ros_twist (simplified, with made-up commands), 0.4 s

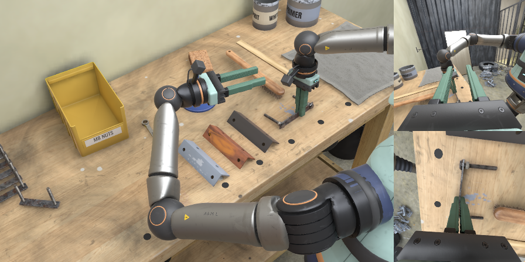R 505 -70 17, -10 1 -99, 95 29 -9, 2. L 461 113 247, -6 -100 1, -100 6 -1, 34. Camera -306 560 959, 66 -24 -71, -38 -92 -4

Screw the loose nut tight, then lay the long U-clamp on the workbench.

right_twist: {linear: {x: -0.001, y: 0.000, z: -0.002}, angular: {x: 0.00, y: 0.00, z: 0.00}}
right_gripper: {position: 0.030}
left_twist: {linear: {x: 0.000, y: 0.000, z: 0.000}, angular: {x: 0.00, y: 0.00, z: 0.00}}
left_gripper: {position: 0.034}
